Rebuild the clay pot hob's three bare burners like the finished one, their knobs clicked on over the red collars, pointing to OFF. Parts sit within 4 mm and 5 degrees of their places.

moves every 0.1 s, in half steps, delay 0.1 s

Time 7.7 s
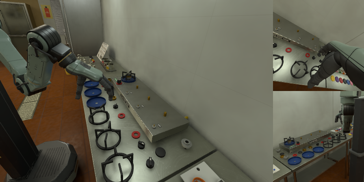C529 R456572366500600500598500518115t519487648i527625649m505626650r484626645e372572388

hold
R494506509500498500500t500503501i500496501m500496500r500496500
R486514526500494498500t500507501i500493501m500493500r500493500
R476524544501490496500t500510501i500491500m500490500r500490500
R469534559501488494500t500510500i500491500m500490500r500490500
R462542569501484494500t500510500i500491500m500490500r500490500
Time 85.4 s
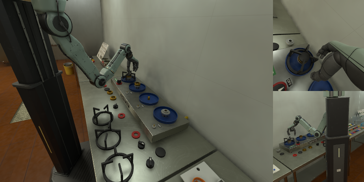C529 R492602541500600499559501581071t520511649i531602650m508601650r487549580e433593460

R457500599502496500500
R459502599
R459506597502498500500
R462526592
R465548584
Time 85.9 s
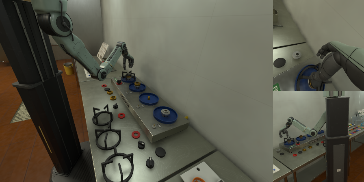C529 R480605568500600499557501582071t520511649i531602650m508601650r487549580e431587474

R470568573
R473578564
R475578556
R481570549
R487558534
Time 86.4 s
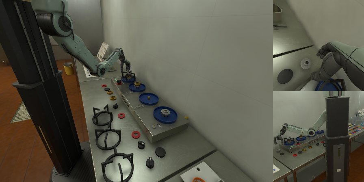C529 R472626587500600499557501582071t520511649i531602650m508601650r487549580e427583481

R491546519502502500500
R497530508
R501516504
hold
R502502500
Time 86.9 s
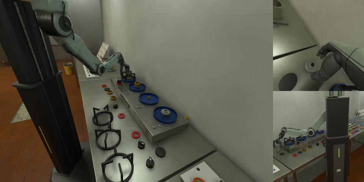C529 R471631590500600500557500582071t520511649i531602650m508601650r487549580e426582483

hold
hold
hold
hold
R494512503
R491524505
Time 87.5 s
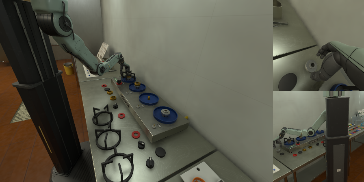C529 R471633590500600500557500582071t520511649i531602650m508601650r487549580e426582483

R492532503
R494534501t500502500i500499500m500498500
R498530500t500505500i500496500m500495500
R500522500t500505500m500495500
R500514500t500505500i500495500m500495500
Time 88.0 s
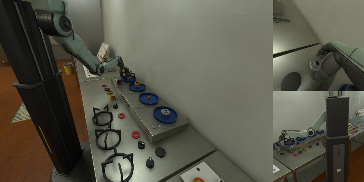C529 R470641590500600500557500582064t520515649i531599650m508597650r487549580e426582483

R500510500t500504500i500495500m500495500
Rt500504500i500495500m500494500
Rt500504500i500495500m500494500
Rt500504500i500494500m500494500
Rt500499500i500494500m500499500
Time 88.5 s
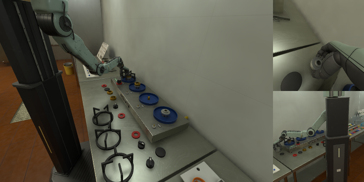C529 R470642590500600500557500582051t520519649i531591650m508590650r487549580e426582483

Ri500494500
Rt500507499i499497499m500496498r500500499
Rt501520497i499493498m500490497r500500497
Rt502531493i498488497m499486496r500500496
Rt502532493i498486497m499485496r500500496
